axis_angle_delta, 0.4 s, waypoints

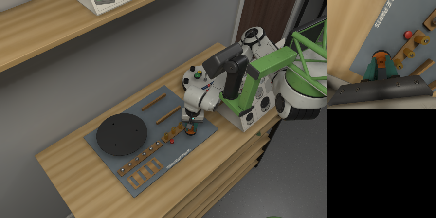R 637 172 59, 1 0 -100, 57 82 0, 25. Base. Camera 53 665 1120, 55 -32 -77, -52 -85 -1

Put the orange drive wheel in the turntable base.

position: 6.3 -7.0 2.5; rotation: 0.26 0.93 -0.28 0.1; gripper: 0.0
base: 0.0 0.0 0.0
